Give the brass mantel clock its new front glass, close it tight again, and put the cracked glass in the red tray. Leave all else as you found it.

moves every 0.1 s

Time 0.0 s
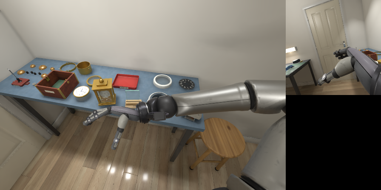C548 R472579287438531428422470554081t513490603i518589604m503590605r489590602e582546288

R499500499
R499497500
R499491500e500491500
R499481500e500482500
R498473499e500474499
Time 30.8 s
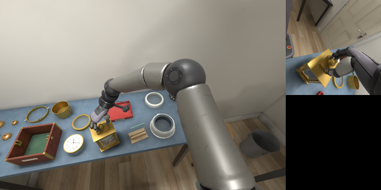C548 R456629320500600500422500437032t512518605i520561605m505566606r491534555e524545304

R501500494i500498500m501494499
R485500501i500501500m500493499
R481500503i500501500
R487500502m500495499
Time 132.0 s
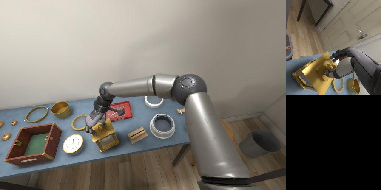C548 R451630316500600500423500436035t511513605i520561605m505561605r492534556e532561310

R510499490t506506500
R514499501t504507499
R518499510t500502499
R517500512t498499500
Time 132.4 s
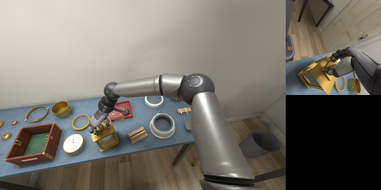C548 R455630316500600500423500436028t515520604i520561605m505561605r492534556e537561310

R507500511
R494500510
R486499513
R484500517
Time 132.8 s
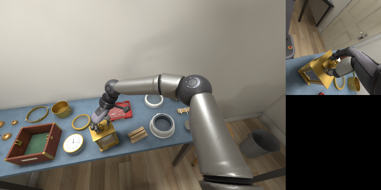C548 R455630321500600500423500436032t513518605i520561605m506565606r492534556e536562311

R487500519m500495499
R490500518m500494499
R489500508i499495499m500498500
R486500497i499493499
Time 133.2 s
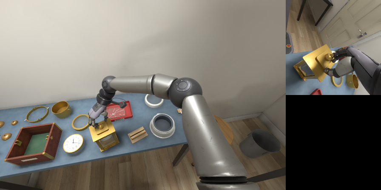C548 R451630325500600500423500436030t513518605i520562605m505559605r492534556e530565311

R484500486i499494499m500501500
R485499482i500499500m500501500
R495499483
R505499487i500502500
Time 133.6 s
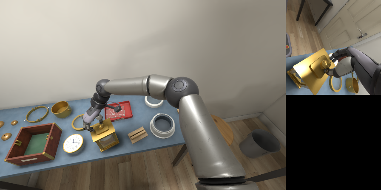C548 R447630320500600500423500436030t512517605i520560605m505560605r492534556e528564310

R512499489i500501500
R513500487
R510499483t505502500
R507499482t506504500
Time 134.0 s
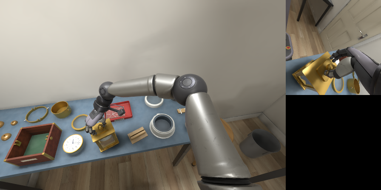C548 R451630316500600500423500436035t511513605i520560605m505560605r492534556e532561310

R510499490t505506499
R515500501t503507499
R519500510t500502500
R517500513t499499500
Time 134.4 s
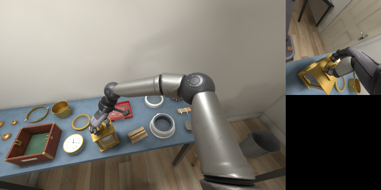C548 R455630316500600500423500436028t514520604i520560605m505560605r492534556e537560310

R506500512t498498500
R494500510
R486499512
R484499516
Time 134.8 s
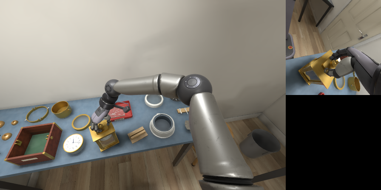C548 R455630320500600500423500436032t513518604i520560605m506564606r492534556e535562311

R487500520m499495499
R490500518m499494499
R488500509m500498500
R486500497i499493499
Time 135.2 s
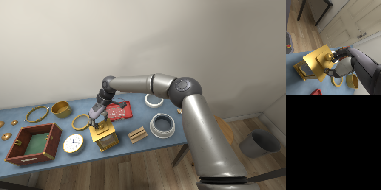C548 R451630325500600500423500436031t513518604i520563605m505560605r492534556e530564310

R484500486m500501500e491502499
R485499482i500499500
R495499483m500501500
R505499487
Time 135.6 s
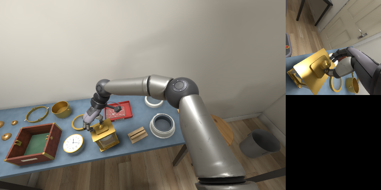C548 R447630320500600500423500436030t512517604i520560605m505560605r492534556e528564310

R512499489
R512499487
R510499484t505502501
R506499483t506505500
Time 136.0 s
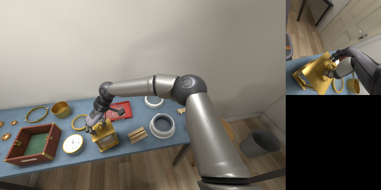C548 R451630316500600500423500436035t510513605i520560605m505561605r492534556e532562310

R504499497t506507500
R502500513t504507500
R502500518t500503500
hold
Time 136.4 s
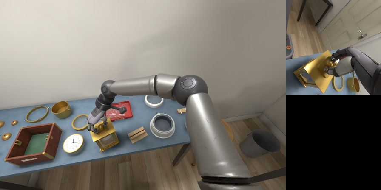C548 R452630319500600500423500436028t515520605i520560605m505561605r492534556e533562310

Rt498499500
Rt498498500
hold
hold
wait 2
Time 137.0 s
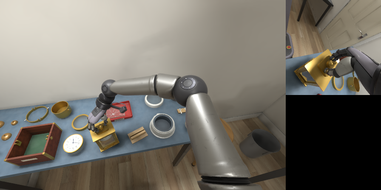C548 R452630320500600500423500436030t513518605i520560605m505561605r492534556e533562310

hold
R487500500
R478501501
R484501499
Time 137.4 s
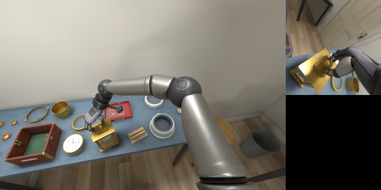C548 R448630320500600500423500436032t512516605i520560605m505561605r492534556e529563310

R498500496
R509500491
R512500487t502503499
R510500484t504503500
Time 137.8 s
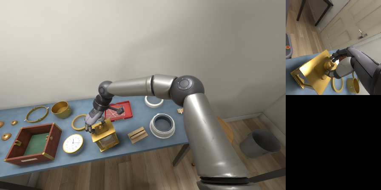C548 R450630318500600501423500436033t507515604i520560605m505561605r492534556e531562310

R508499482t507504500
R512500489t509506500
R517501498t510507500
R520502507t511507500
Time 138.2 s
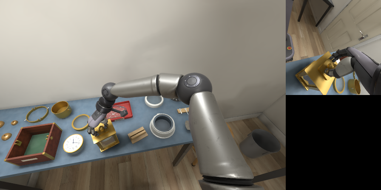C548 R454630316500600500423500436029t513519604i520560605m505561605r492534556e535560310

R518502512t506504500
R507501512t499499500
R494500511t497497500
R486500513t497497500
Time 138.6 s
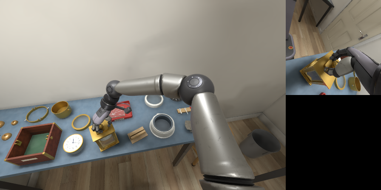C548 R456630320500600500423500436030t514519604i520560605m506563605r492534556e537561311

R484500517m499497499
R486500520t499499500m499496499
R490500518m498495499
R495500501m499496500
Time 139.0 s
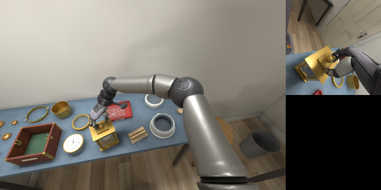C548 R452630325500600500423500436032t513518604i521566606m505560605r492534556e531564311

R499500485m500500501
R501499481i499494499
R501499487i500496500
Ri500499500e503503501
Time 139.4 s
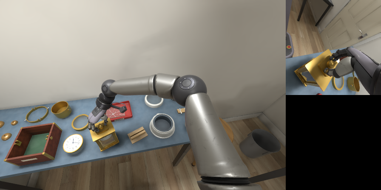C548 R452630320500600500423500436029t513518604i520559605m505560606r492534556e532562311

Ri500501501
Ri500502500
hold
hold
hold
Rm500501499
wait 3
R499500500t500504500i500496500m500496500
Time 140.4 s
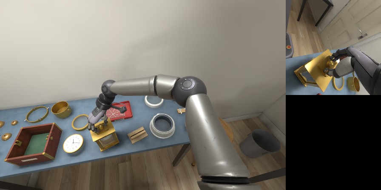C548 R452630320500600500423500436031t513518604i520561605m505561605r492534556e533563311

R499500501
Rt500504500i500496500
Rt499504500i500496500m500496500
Ri500496500
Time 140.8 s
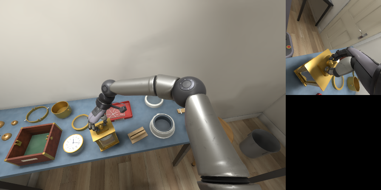C548 R452630320500600500423500436022t513522604i520556605m505556605r492534556e533564311

Rt499504500i500496500m500496500
Rt500499500i500501500m500496501
Ri500501500
Rt500505499i500497499m500500499
Rt501512497i499494499m500497498r500500498
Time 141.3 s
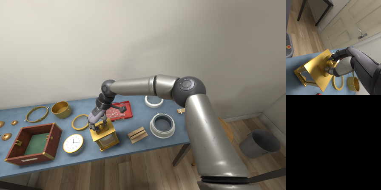C548 R452630320500600500423500436018t513523604i520554605m505553605r492534556e533564311

Rt501516496i499492498m500495497
Rt501512497i499494498m500495498r500500497
Rt501512497i499493498
Rr500500498
Rr500500498
Rt501513496m500495498r500500498
Rr500500498
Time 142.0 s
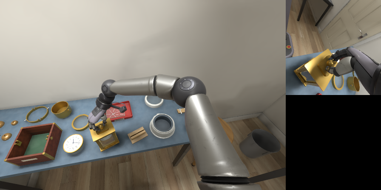C548 R452630320500600500423500436016t513524604i520554605m505553605r492534551e533564311

R500500499500501500500i499492498r500500498
R500500499500508500500t502514496m499494498r500500498
R500500499500515500500r500501498
R500500499500520500500t502516495i499491497
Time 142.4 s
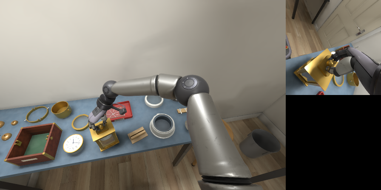C548 R452630320500600500416500445016t511525604i520553605m505553605r492534548e534562311

R500500499500522500500
R499500499500523500500t504515495r500501499
R499500499500523500500t506515495m500493497
R499500499500523500500
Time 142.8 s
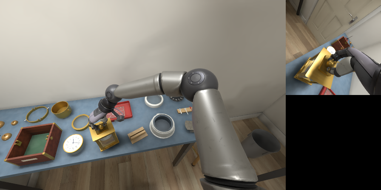C548 R452630320500600500405500470015t508525604i521552605m505553605r492535547e536556309

R499500499500523500500
R499500499500523500500t510516495i498494498r500501500
R499499499500523500500
R499499499500523500500t512516495i497493498
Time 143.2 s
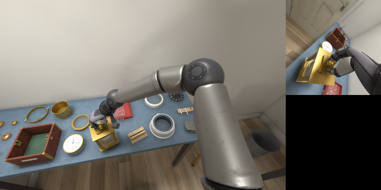C548 R452631320500600500400500494015t507525603i521552605m505553605r492536547e534547306

R499499499500521500500
R499500500501515500500
hold
hold
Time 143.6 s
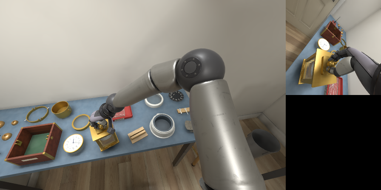C548 R452630320500600500401500514015t510525604i520551605m505554605r492536547e529539302

hold
hold
Rt510516495
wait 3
Re496497497
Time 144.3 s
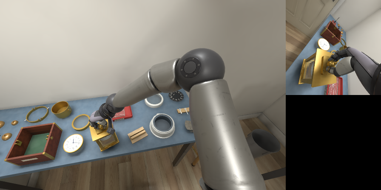C548 R452630320500600500401500514015t511525604i520551605m505554605r492536547e528538301

Re493495495
Re492494494
Re492494495
Re492494495
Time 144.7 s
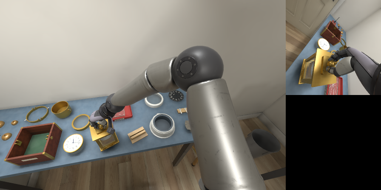C548 R452630320500600500401500514015t511525604i520551605m505554605r492536547e526536300

Re492495495
Re492495494
Re492495494
Re491495494
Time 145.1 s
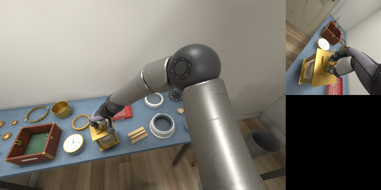C548 R452630320500600500401500514015t511525604i520551605m505554605r492536547e523535298

Re491495494
R499500502500504500500
R499500502500511500500
R499500502500518501500
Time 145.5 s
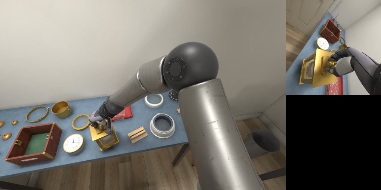C548 R452630320500600500402500521015t511525604i520551605m505554605r492536547e521533296

R499500502500522501500
R499500502500523500500
R499500502500523500500t509517494i498492497m500489496e492494492
R500500502500523500500t502513496
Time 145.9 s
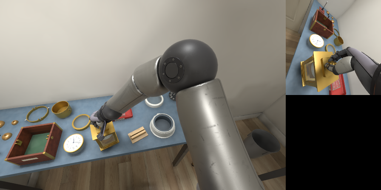C548 R452630320500600500412500547005t522533602i519547604m505553605r492536547e519531293

R501500502500523500500t494512496i499496499m500491497
R502500501500519500500t493507498i500498500
R502500501500512500500t494508497m500492497
Ri500498499m500490497
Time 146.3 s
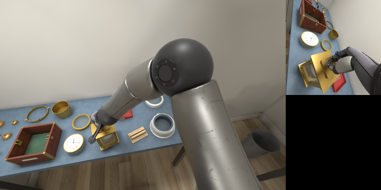C548 R452630320500600500424500564003t520534602i519545604m505554605r492536547e516529291

Rt495509497i499497499
hold
hold
Rt496510496m499489496
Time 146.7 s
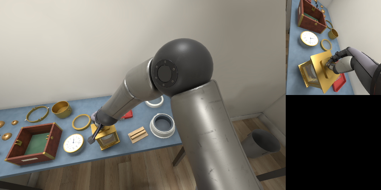C548 R452630320500600500424500565003t520534602i519545604m505554605r492536547e515529290

hold
hold
hold
R501501501t494502499i500503500m501495498r500499502
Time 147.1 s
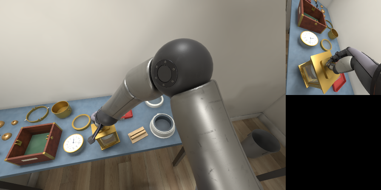C548 R452630320500600500424500565002t520534602i519545604m504553605r492536547e515529290

Rt493488502i501514502m501506500r500499504
R501498500t493479502i501518502m501513500r500497506
R500492500t493478501i501518501m500514500r500498506
R499483499t495483500i500513500m500510500
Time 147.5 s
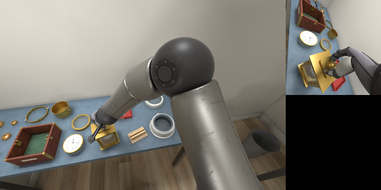C548 R452629321500600500424500565034t514516604i520562606m505564605r492534553e515528289

R499471498t499494500i500506500m500504500
R503462498498499501500i500501500
R513464497494499505500t501502500r500500501
R524472497489499509500m500499500
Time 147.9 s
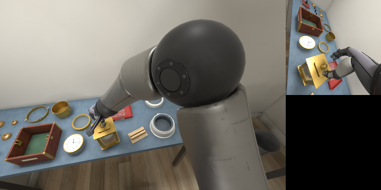C548 R455617320497600496423500564045t513511604i520568605m505568605r492533555e515520279

R532484498485498512500
R536492499483497513500
R536497498483497513500e553507520
R535499496483498513500
